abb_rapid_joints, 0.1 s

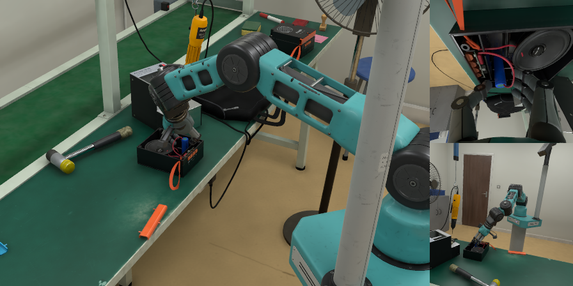R joints -37 70 61 35 34 -34, 635 269 820, 41 -29 -87, 67 74 7, 31, tips 0 -23 121, 19 23 123, 0 23 123, -19 23 123. Camera -690 643 1657, 80 -28 -53, -31 -95 3
MoveAbsJ [-36.7,69.5,61.2,34.9,33.8,-33.6], vmax, fine, tool0;
g_MoveTo 31.4;
Set_thumb [0.0,-22.8,121.3];
Set_index [19.3,23.5,122.8];
Set_middle [0.0,23.5,122.8];
Set_ring [-19.3,23.5,122.8];

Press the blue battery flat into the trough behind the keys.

MoveAbsJ [-36.7,69.8,61.0,34.8,33.7,-33.5], vmax, fine, tool0;
g_MoveTo 24.5;
Set_thumb [0.0,-18.4,121.3];
Set_index [19.3,18.0,122.9];
Set_middle [0.0,18.0,122.9];
Set_ring [-19.3,18.0,122.9];
